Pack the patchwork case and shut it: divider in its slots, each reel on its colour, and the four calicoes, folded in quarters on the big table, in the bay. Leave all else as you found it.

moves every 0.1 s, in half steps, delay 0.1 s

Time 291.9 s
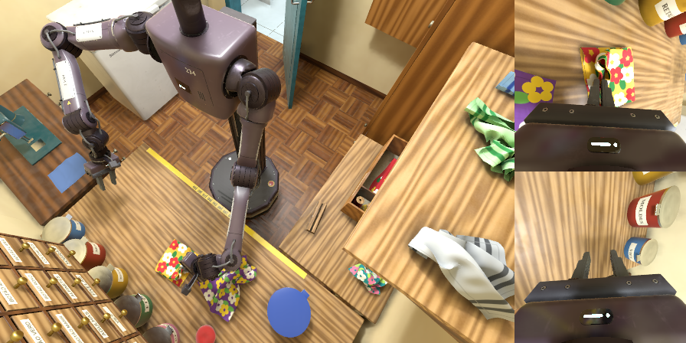C566 R336721338481586453452450428037e325630437 L415751262437577501439449561003e479689336

L501504502501502502500
hold
hold
hold
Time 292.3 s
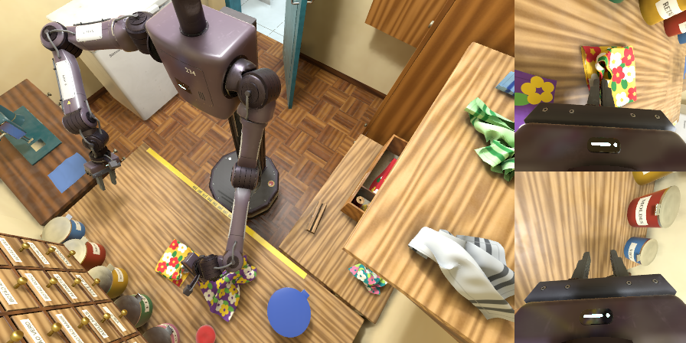C566 R336721339481586452452450428037e325630438 L415752262436577503440447561003e479688335

hold
hold
hold
L501498504
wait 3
L504494499500500500510
L507492496498498499515
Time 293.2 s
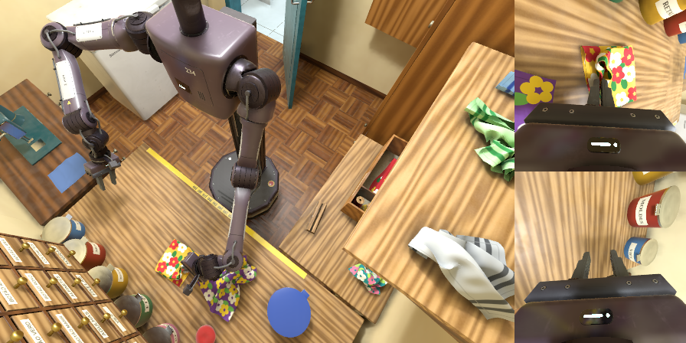C566 R336721339481586453452450428037e325630437 L415752263436577503440448561003e479688335

L507492498
hold
hold
hold
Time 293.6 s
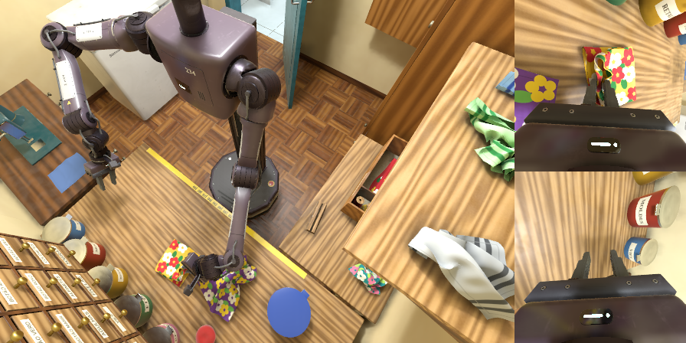C566 R336721339481586453452450428037e325630437 L416751262436577502439448560018e479689336

hold
L502498501
L507496498
L514496496499500498500
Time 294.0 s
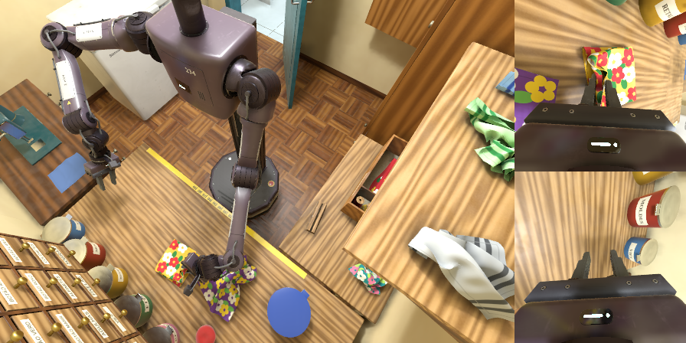C566 R336721339481586453452450428037e325630437 L416751262436577502439448560018e479689336

L521494491497498495500
L526492489496496493500
L529486487496496493500
L524480490494496490500
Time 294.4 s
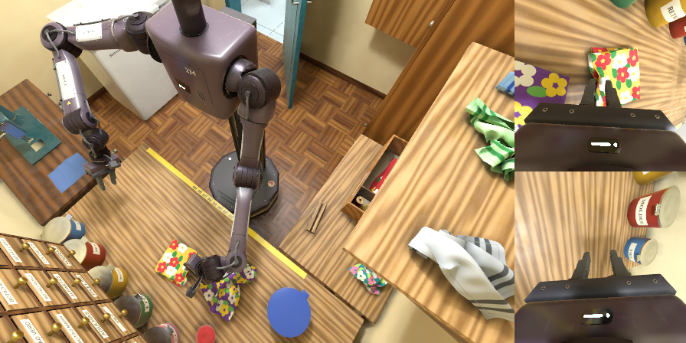C566 R336721338481586453452450428037e325630437 L420750259439580499436452560018e481689336

L517470492493496490500
L511466497493494490500
L509468498494494490500
L504472499496496493500
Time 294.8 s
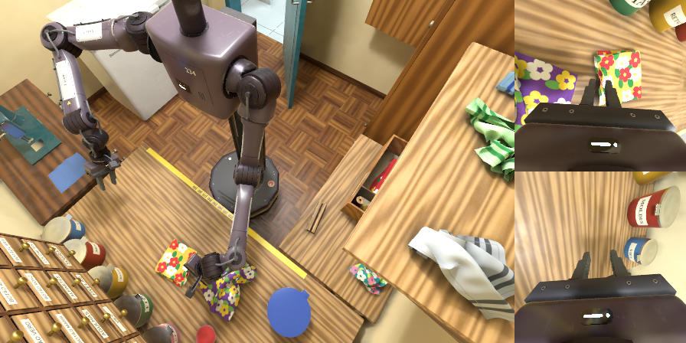C566 R336721338481586453452450428037e325630437 L424744257446584492430461560018e481690338

L504478501495498495500
L504486501497498495500
L502492501
L502496501
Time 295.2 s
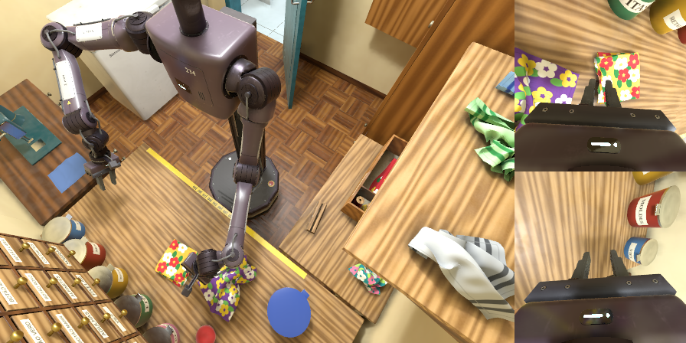C566 R336721339481586453452450428037e325630437 L424740257450586489428465559018e481691340

hold
hold
L494498507499500498503
L485498510498498493506
L475496516496496491500
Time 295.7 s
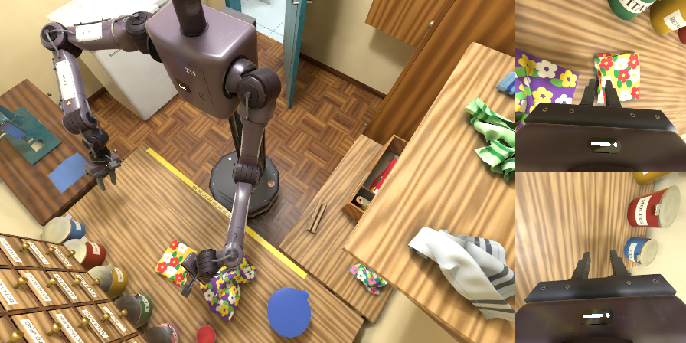C566 R336721338481586453452450428037e325630437 L424740257451586489427466559018e480691340

L467494522495496488511
L459494526494494486500
L454494529492494483505
L454494529492494483500
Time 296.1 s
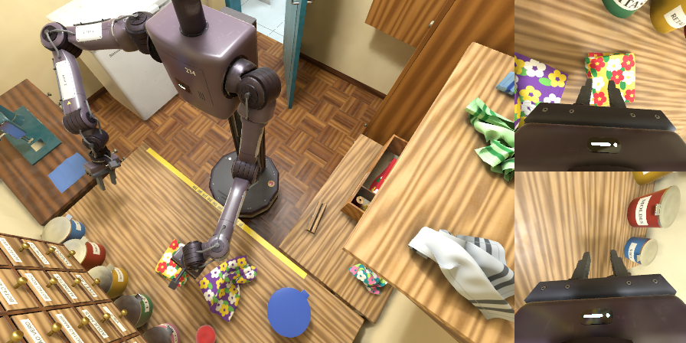C566 R336721339481586453452450428037e325630437 L416739261459590484422475558029e480693344

L455498527494494484503
L457504527494492484500
L457506527492494483500
L457508527493494481500
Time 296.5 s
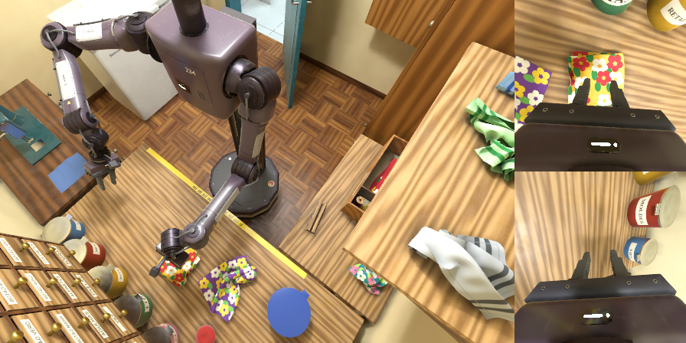C566 R336721339481586453452450428037e325630437 L405739267473594478417489554037e480693344

L457510525495494482504
L462510525496494484500
L469508520496496486500
L479504515496498491500
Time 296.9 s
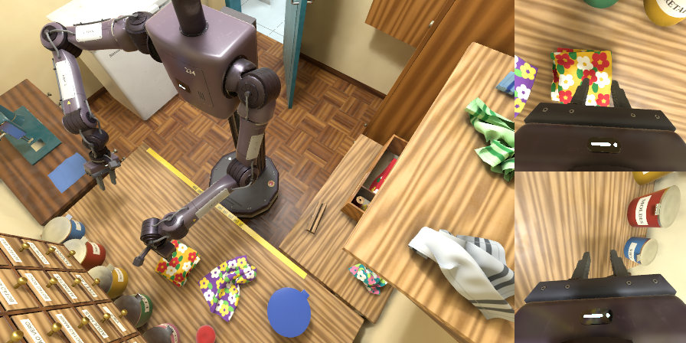C566 R335721339481586453452450428037e325630437 L396742273487595473414503551041e476690339

L488502511497498495500
L496500505
L499498502500500500500
L502498501
